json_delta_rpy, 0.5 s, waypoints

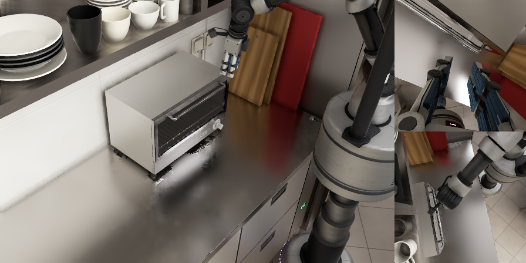R 443 301 420, 20 -10 -97, 47 -86 18, 35. Camera -501 1293 1259, 57 -51 -64, -64 -77 4

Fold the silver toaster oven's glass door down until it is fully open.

{"arm": {"position": {"x": 2.7, "y": 21.9, "z": -57.5}, "rotation": {"roll": -12.1, "pitch": -8.1, "yaw": 33.1}, "grip": 0.20}}
